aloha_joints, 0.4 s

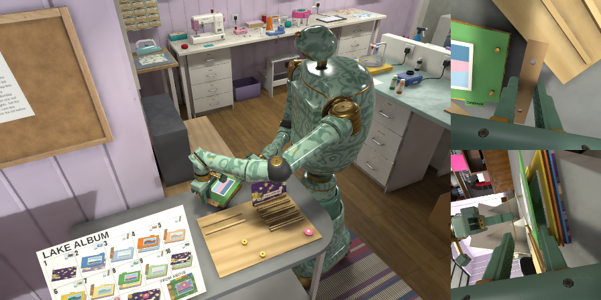R joints 12 3 -57 99 -41 -41 -26, 439 108 52, 86 47 -18, -12 -15 -98, 32. L joints 79 29 -77 65 107 -105 27, 590 225 69, 0 0 -100, 65 76 0, 21. Torso joints 341. Base. Camera 566 1094 936, -7 -81 -59, -99 13 -7
[1.372, 0.498, -1.344, 1.128, 1.872, -1.834, 0.477, 0.19, 0.201, 0.056, -1.000, 1.729, -0.711, -0.708, -0.457, 0.30, 0.341, 0.000, 0.000, 0.000]

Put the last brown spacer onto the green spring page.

[1.372, 0.499, -1.344, 1.130, 1.872, -1.834, 0.478, 0.00, 0.172, 0.076, -1.005, 1.770, -0.719, -0.717, -0.460, 0.29, 0.341, 0.000, 0.000, 0.000]
